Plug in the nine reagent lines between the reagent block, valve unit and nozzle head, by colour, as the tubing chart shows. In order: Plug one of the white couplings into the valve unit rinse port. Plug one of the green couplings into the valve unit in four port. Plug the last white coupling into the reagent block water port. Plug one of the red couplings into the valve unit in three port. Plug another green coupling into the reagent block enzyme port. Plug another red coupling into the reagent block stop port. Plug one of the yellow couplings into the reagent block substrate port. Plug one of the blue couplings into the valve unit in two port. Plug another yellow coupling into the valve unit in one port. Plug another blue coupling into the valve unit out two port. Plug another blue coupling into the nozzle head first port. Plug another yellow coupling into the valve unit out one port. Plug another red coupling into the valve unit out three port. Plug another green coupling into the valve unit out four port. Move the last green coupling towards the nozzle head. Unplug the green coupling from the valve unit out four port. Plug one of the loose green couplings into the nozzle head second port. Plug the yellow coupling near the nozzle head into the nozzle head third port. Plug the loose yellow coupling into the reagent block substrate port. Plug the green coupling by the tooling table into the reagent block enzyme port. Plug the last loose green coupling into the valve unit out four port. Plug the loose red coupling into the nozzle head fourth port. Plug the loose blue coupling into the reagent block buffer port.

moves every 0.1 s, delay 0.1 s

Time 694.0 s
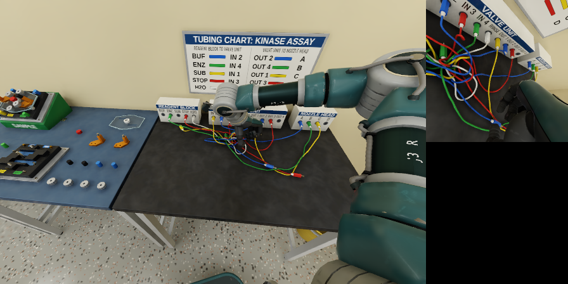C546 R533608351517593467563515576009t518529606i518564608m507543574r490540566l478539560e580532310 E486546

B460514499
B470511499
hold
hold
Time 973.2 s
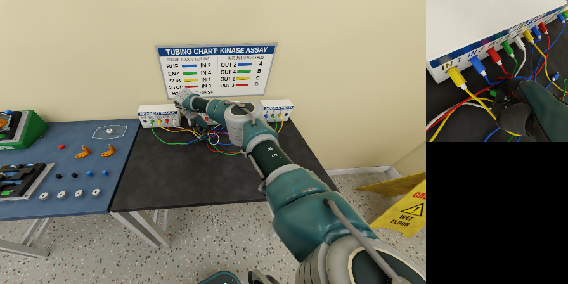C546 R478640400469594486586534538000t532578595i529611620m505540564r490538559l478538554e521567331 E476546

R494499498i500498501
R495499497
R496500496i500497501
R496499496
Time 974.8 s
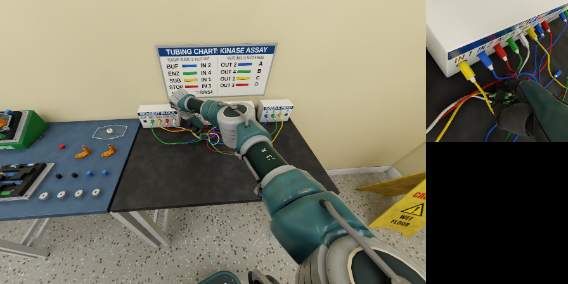C546 R474640399469594486586534539000t533579594i529610621m505540564r490538559l478538554e518568331 E476546

R498499494t499499501i499497501
R498499494
R498498494
hold
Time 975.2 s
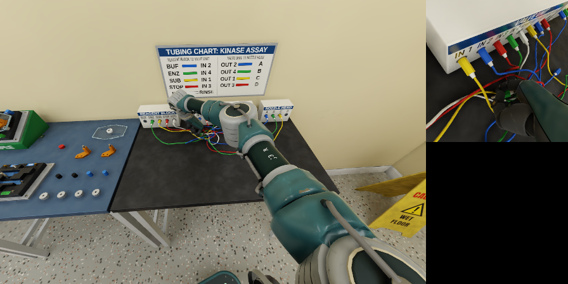C546 R473640397469594486586534539000t532578594i529608622m505540564r490538559l478538554e520567331 E476546

Rt500499501
Ri499499500
hold
hold
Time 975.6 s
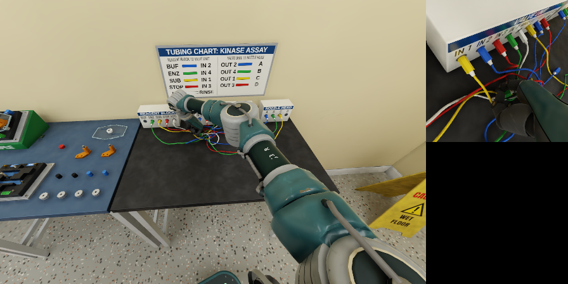C546 R473640397469594486586534539000t532578595i528608621m505540564r490538559l478538554e520567331 E476546

R501495500t501500500i500499501
R502490502
R502486502i500499501
R502485499i500501500
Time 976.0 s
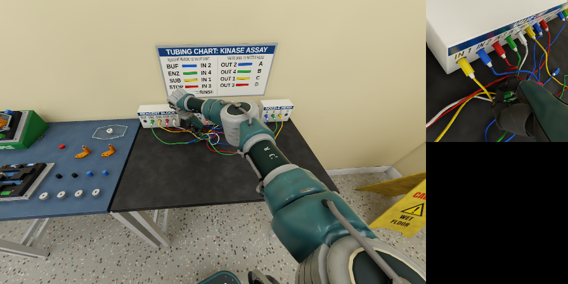C546 R474638398469594486586534539000t533578595i529608622m505540564r490538559l478538554e520565331 E476546

R501483498t499500500
R502483497
R503482494
R505480490
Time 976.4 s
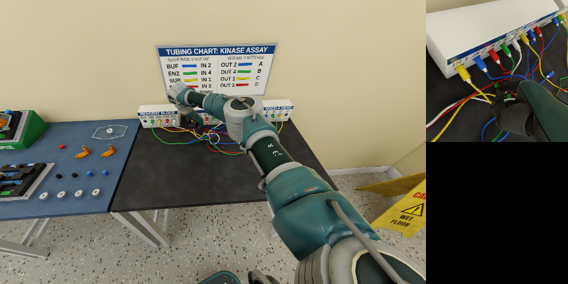C546 R475631398469594486586534539000t532578595i529609622m505540564r490538559l478538554e524561332 E476546

R506479488
R505480487
R505480488
R504481489
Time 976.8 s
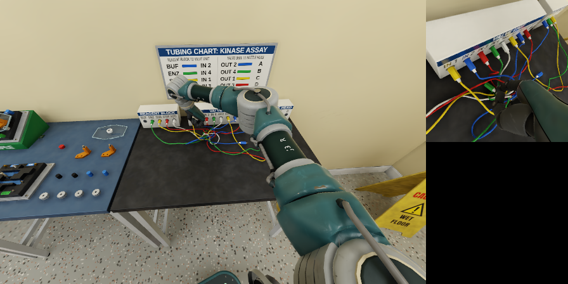C546 R477623393469594487586534539000t532578595i529609622m505540564r490538559l478538554e532556334 E476546

R503488492
hold
hold
hold
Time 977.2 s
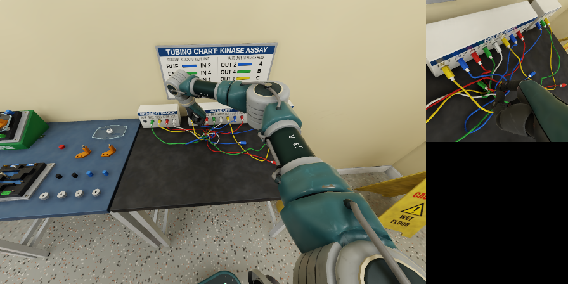C546 R478619391469594486586534539000t532578595i529609622m505540564r490538559l478538554e534555334 E476546

hold
Rt500494508i498500500
Rt498472524i494499501m500501503r500500501l500500501
Rt491443531i491497502m501501505r500501503l500500502
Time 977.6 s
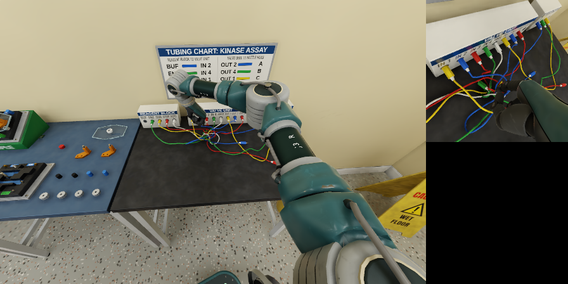C546 R478619391469594486586534539000t532570605i526609622m505540565r490538559l478538554e534555334 E476546

Rt486423520i491496502m501502508l501500502
Rt486440505i493497501m501502507r500502505l501501503
Rt491463495i496498500m500502505
Rt496486496r500501503l500500502
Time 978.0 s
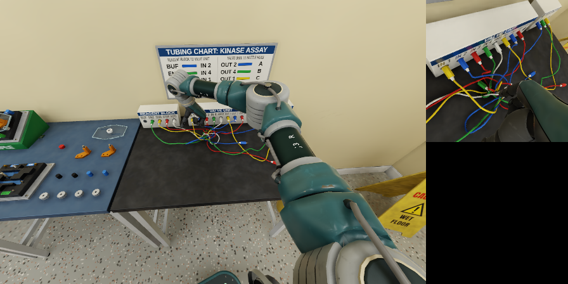C546 R478619391469594486586534539065t517494625i516606624m507543573r490539564l479538557e534555334 E476546

Ri499500500l500500501
Rt499500500i499498501l500501502
R503502502502501497500t499510501i499487502
R509506507506501492500t500516501i500489501
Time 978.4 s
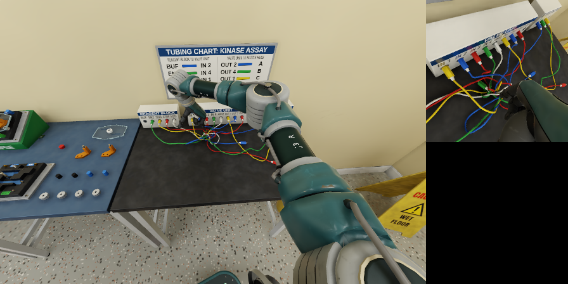C546 R478619392470595487586532538065t515491624i515601625m506543574r490540566l478539560e534555334 E476546

R513509510508501489500t500515500i500489500
R514510511509502488500t500512500i500490500
R514510511509502487500t499513500i500487500
R514511510509502487500t500515500i500487500
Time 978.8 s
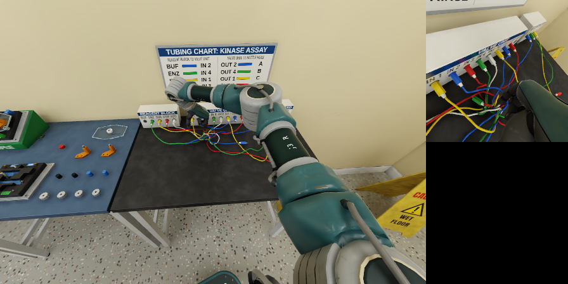C546 R485624397487599499591512539039t515510624i515585625m506543574r490540566l478539560e530556333 E476546

R514511510509501487500t500512500i500488500
R515511511509501488500t500509500i500488500
R511508508506501491500t500508500i500489500
Rt501502499i501495499l500500499
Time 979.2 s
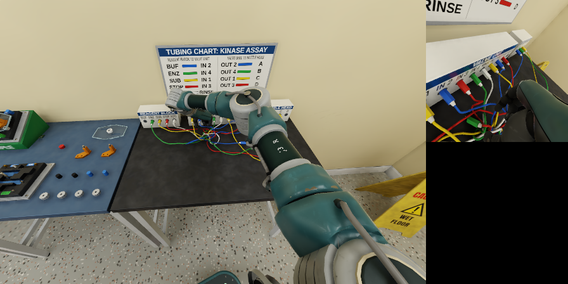C546 R492628403504599511592493538018t515524624i515570625m506543574r490540566l478539560e525559333 E476546

R500499499501500499500t502516496i503483495m500500498r500501498l501500498
Rt500502500i500499500m500501500r500500501l501500500
R500499498t500506499i500494499m500500499r500501500l501500500
Rt501516495i502484495m500500498r500501498l500500498
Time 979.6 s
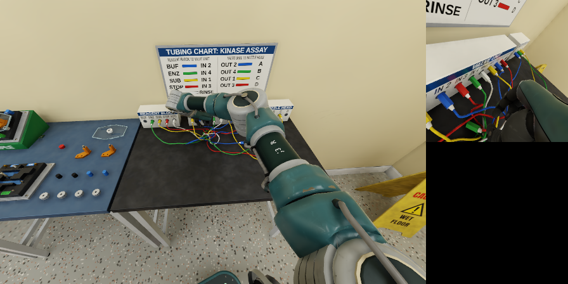C546 R492628403504599511592492538007t516531623i516562624m506544573r490540566l479539559e525559333 E476546

Rt500501500i500499500m500500501r499500500l500499500
Rt499491503i498510503l500500501
Rr500500502
Rr500500501
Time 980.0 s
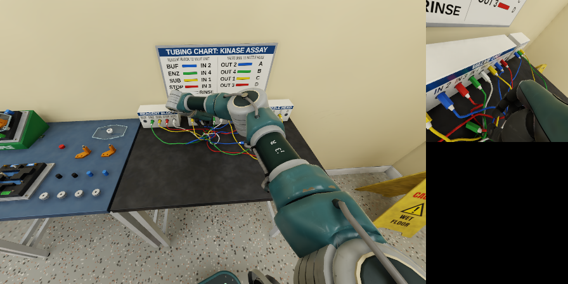C546 R492628403504599511592492538010t515529624i515564625m506544574r490540565l479539559e525559333 E476546

Rt500498500
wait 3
R499500499t500501500i500499500
R498503501500502500500t500503500i500497500
R497506502500504500500t500510498i501490498m500500498r500500498l500500499
